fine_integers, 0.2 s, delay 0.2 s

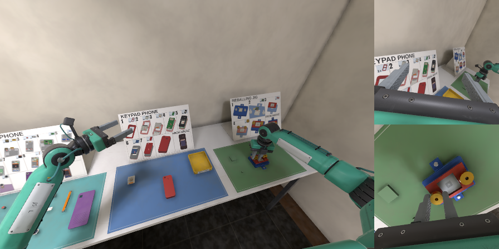R 581 -486 874, -1 -1 -100, -30 -96 1, 24. L 604 195 1167, 68 -73 -7, -72 -68 14, 110. Base. Camera 140 -13 1525, 77 -11 -63, -14 -99 0
58148,-48614,87396,30979,-4681,-60,2426,60357,19521,116730,18183,-6445,15920,11000,0,0,0

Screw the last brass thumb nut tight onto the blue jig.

58139,-48669,86846,30975,-4686,-57,2100,60341,19504,116739,18171,-6445,15931,11000,-7,-6,1
